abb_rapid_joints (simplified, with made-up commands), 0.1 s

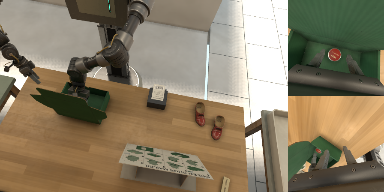R joints 88 59 -105 111 -52 -1 8, 495 -301 162, 17 36 -92, -71 -60 -37, 45. L joints 83 -7 -116 77 -58 -33 -10, 590 -37 87, 53 -4 -85, -7 -100 0, 68. Torso joints 801. Base. Camera 1002 375 1144, -47 -3 -88, -16 99 5
T_ROB_R: MoveAbsJ [87.8,58.7,-105.0,111.4,-51.5,-1.4,8.1], v10, fine, tool0;
T_ROB_R: g_MoveTo 44.6;
T_ROB_L: MoveAbsJ [82.5,-7.2,-116.3,76.9,-58.0,-33.4,-10.1], v10, fine, tool0;
T_ROB_L: g_MoveTo 68.2;
Set_torso [800.8];
Set_base [0.0,0.0,0.0];

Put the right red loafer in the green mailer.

T_ROB_R: MoveAbsJ [87.8,58.6,-105.0,111.5,-51.6,-1.4,8.2], v10, fine, tool0;
T_ROB_L: MoveAbsJ [86.6,-3.6,-112.9,85.0,-63.9,-32.7,-5.3], v400, fine, tool0;
T_ROB_L: g_MoveTo 71.2;
